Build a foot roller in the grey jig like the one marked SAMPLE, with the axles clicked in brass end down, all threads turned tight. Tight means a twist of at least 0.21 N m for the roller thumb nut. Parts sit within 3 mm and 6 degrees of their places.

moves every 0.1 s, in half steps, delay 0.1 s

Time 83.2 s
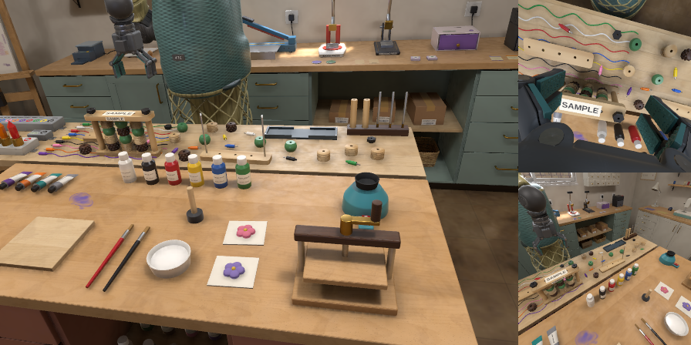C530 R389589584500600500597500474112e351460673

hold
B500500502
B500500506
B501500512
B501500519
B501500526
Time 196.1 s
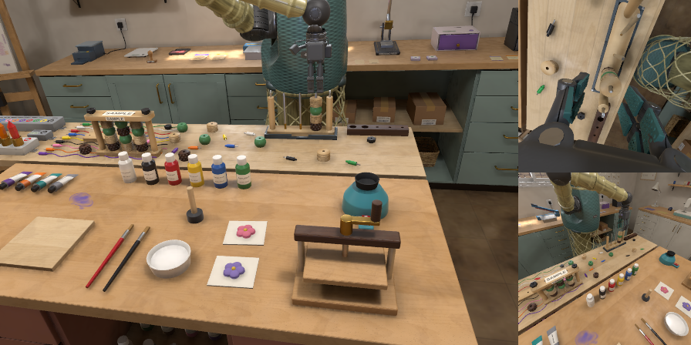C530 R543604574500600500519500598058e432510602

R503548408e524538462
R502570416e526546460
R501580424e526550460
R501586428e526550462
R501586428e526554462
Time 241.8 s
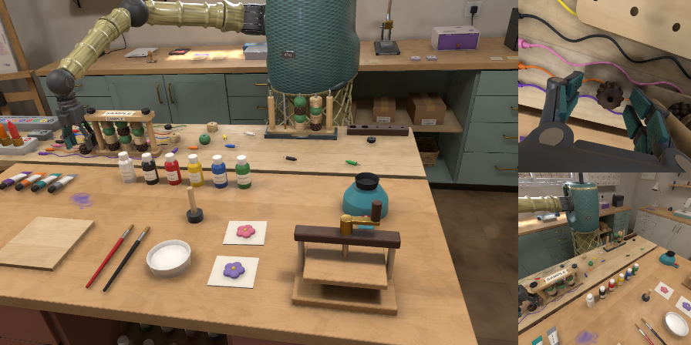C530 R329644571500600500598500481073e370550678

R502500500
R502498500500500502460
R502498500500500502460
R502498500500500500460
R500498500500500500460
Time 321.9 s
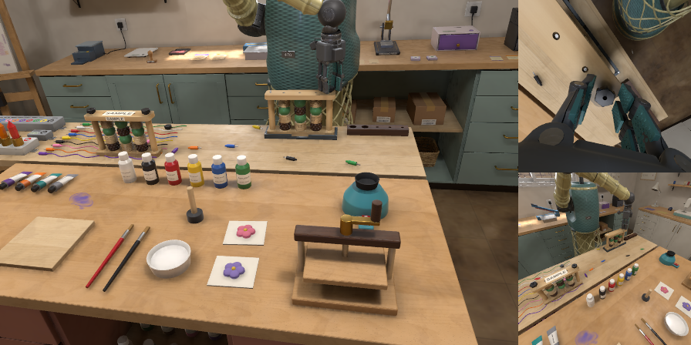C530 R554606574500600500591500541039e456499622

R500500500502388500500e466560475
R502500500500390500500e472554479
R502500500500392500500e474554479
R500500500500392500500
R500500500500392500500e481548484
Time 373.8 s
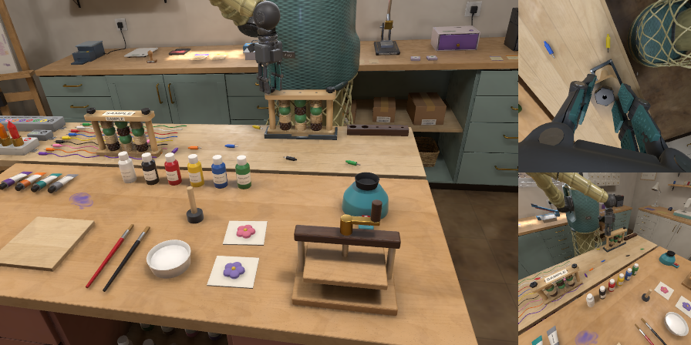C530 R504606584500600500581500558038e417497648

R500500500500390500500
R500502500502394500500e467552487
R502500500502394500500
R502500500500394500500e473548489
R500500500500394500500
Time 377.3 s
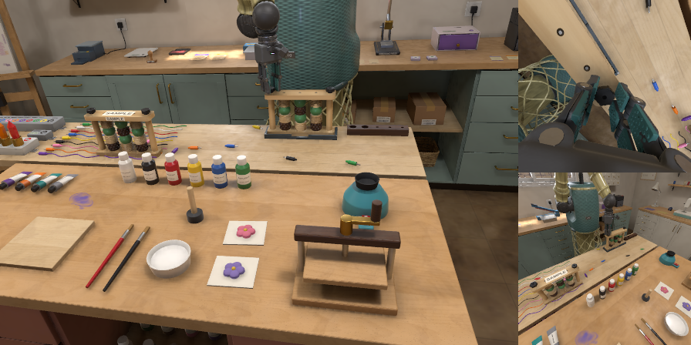C530 R504606584500600500412500453028e484459662

R500500500
hold
hold
R500500500500452502510
R500500500500406502500e419514488
R500502500500388500500
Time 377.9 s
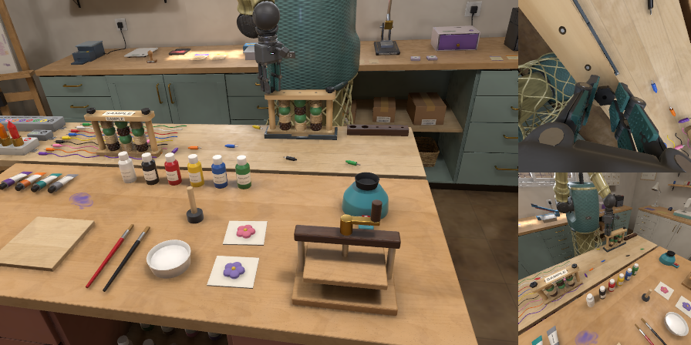C530 R504606584500600500419500442034e482459662

R498502500502388498500e393528484
R502500500502388500500e393534484
R502498500500390500500
R500500500500390500500e401544483
R500500500500390500500
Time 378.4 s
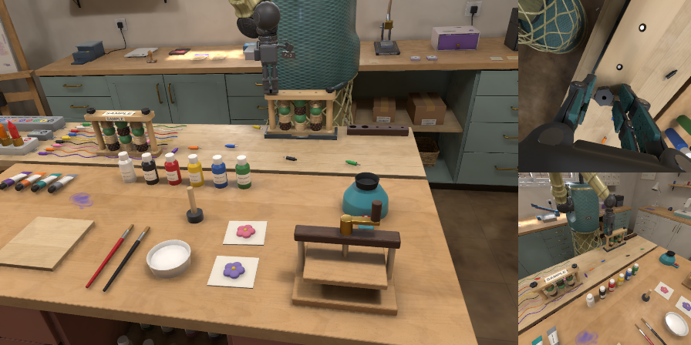C530 R504606584500600500500500400038e455467657

R500500500500388500500e409554481
R502500500502388500500
R500500500502390500500e422560480
R500500500500390500500
R500500500500388500500e433562484
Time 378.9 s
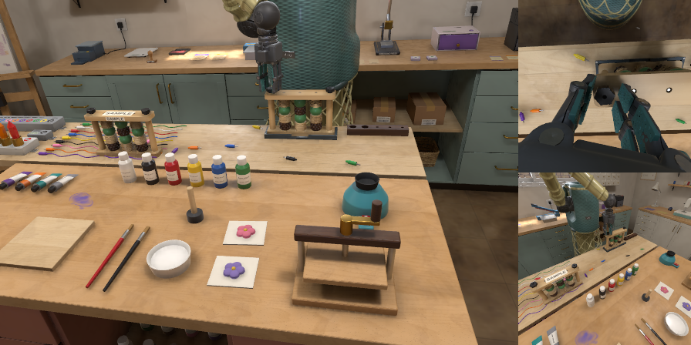C530 R504606584500600500586500450038e431481652

R502500500502388500500
R502502500502390500500e448562481
R502502500500388500500
R500500502500388500500e455558486
R502500502500390500500
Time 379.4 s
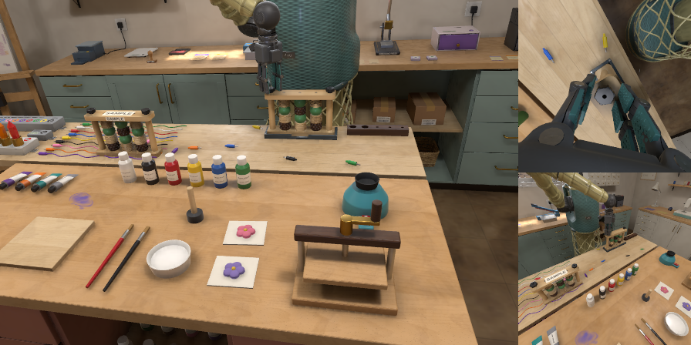C530 R504606584500600500587500549038e416497648

R500502500502392500500e465554487
R502500500502392500500
R502500500500392500500e473548487
R500500500500394500500
R500502500500394500500e477546490
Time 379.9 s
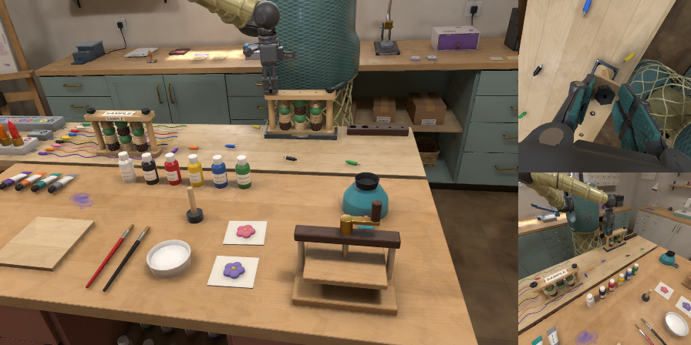C530 R504606584500600500493500600038e407511644

R502500500500396500462
R502500500500458500500e492520495
R500500500500542500500
R502500500500592500500e515466507
R502500500500606500500
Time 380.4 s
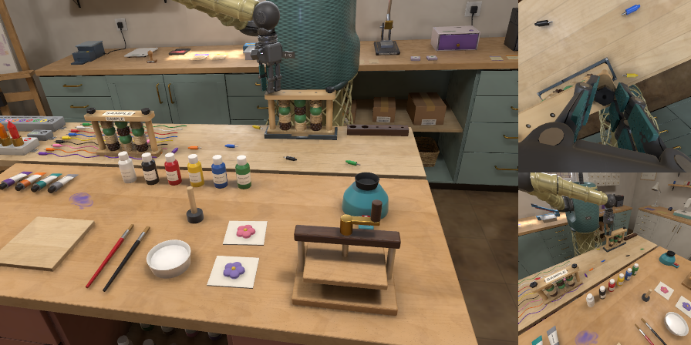C530 R504606584500600500448500586028e404517643

R500500500500608500500e523456510
R500500500500606500500
R500500500500608500500e529452511
R500500500500610500500e533452511
R500500500500612502500e537448512
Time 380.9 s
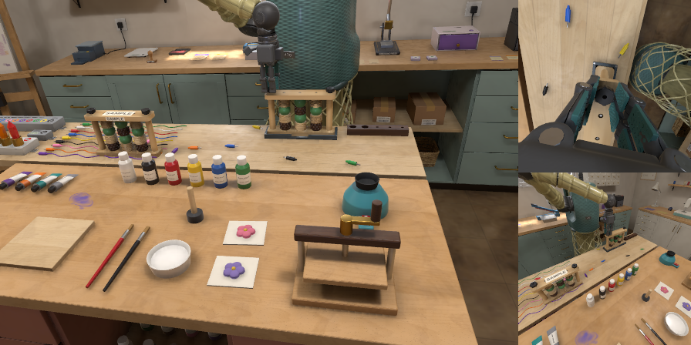C530 R504606584500600500544500590028e411505646

R500500500500612502500
R500500500500612500500e547442515
R500500500500612502500e551444515
R500500500500612502500
R500500500500610502500e563440516
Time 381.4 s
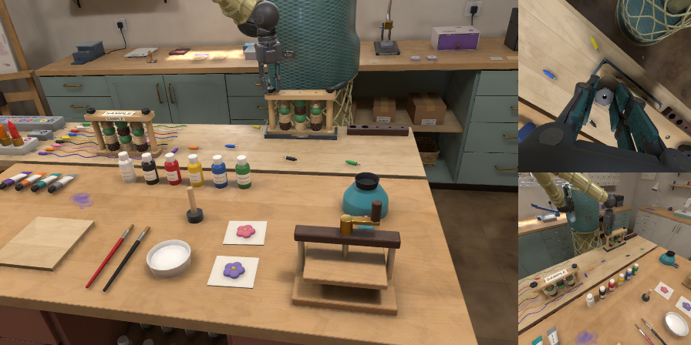C530 R504606584501600500600499507028e422490650

R500500500500610502500
R500500500500612502500e575442517
R502500500500612502500
R502500500500612502500e589444517
R502500500500612502500
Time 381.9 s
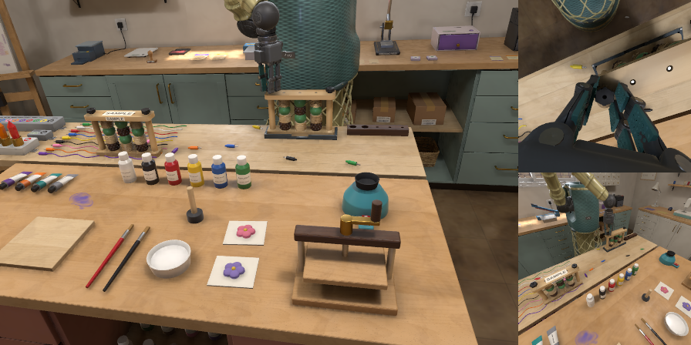C530 R504606584501600500556500417028e441475655

R500500500500612502500e599452517
R500500500500610502500
R500500500500610502500e603464516
R500500500500612502500
R500500500500612502500e607476514
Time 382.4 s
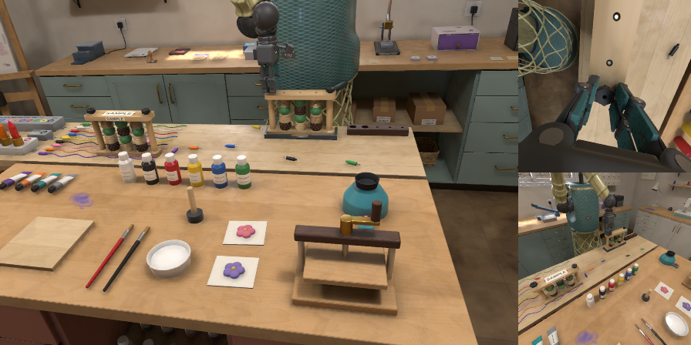C530 R504606584501600500456500410028e466463659

R500500500500590502500
R500500500500546502500
hold
hold
R500500500500456502510
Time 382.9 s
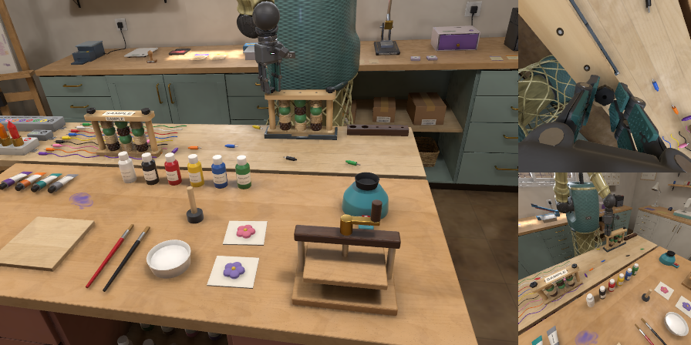C530 R504606584500600500412500453028e483459662

R500500500500412502500e423514489
R498500500500396500500
R498500500502396500500e403528485
R502500500502396500500
R502500500500398500500e405538483
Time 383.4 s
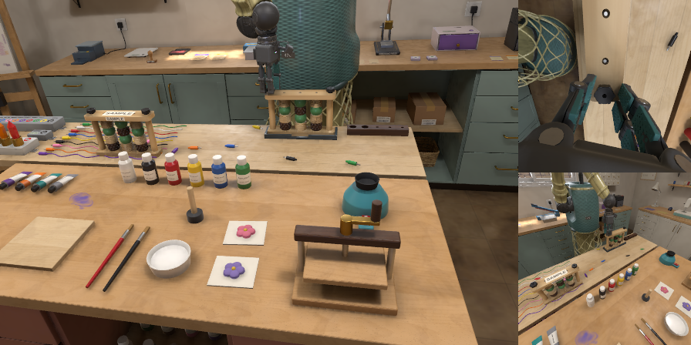C530 R504606584500600500454500411038e465463659

R500500500500398500500
R500500500500398500500e411546481
R502500500500398500500
R500500500500398500500e419554482
R500500500502396500500
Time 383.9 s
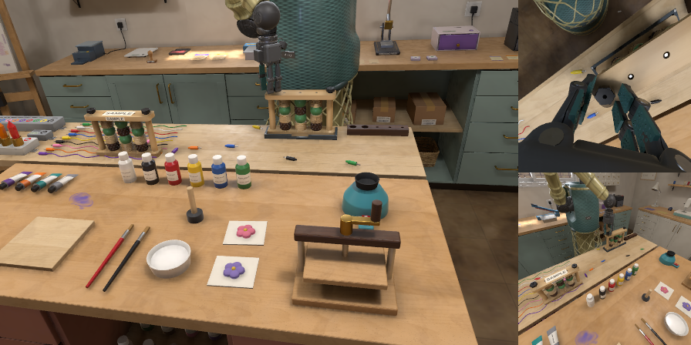C530 R504606584500600500556500417038e441474655

R500502500502396500500e431558481
R502502500500398500500
R502500500500398500500e443556485
R502498500500396500500
R500502500502396500500e451556483
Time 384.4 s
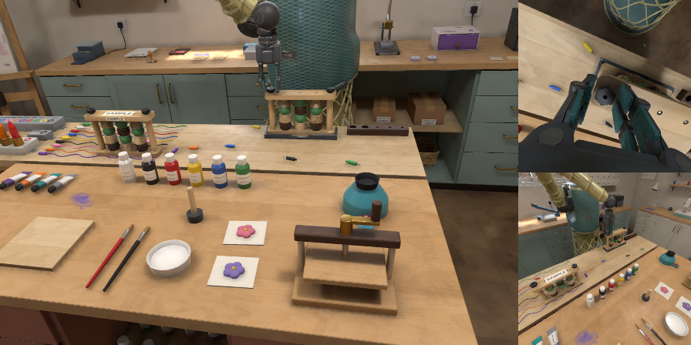C530 R504606584500600500600500499038e423489650

R500502500502398500500
R500500498500412500462e465546489
R502500500500482500500
R502500502500558500500e520474506
R502498500500594500500
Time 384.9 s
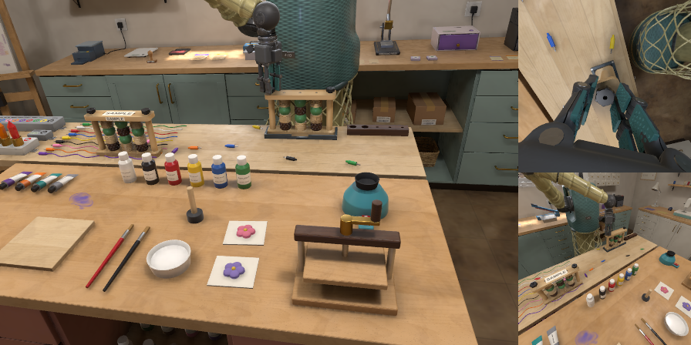C530 R504606584500600500576500564028e414500647

R502500500500602500500e543448514
R502500500500602500500
R500498500500598500500e549448515
R500498500500580500500
R500498500500560502500e533470509
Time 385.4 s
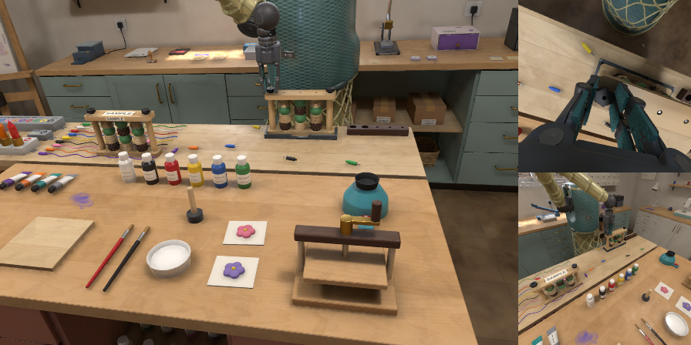C530 R504606584500600501598500479028e426487650

R500498500498550502500
R500498500500548500500
R500498500500546500500
R500498500500546500500e531476507
R500498500500548502500
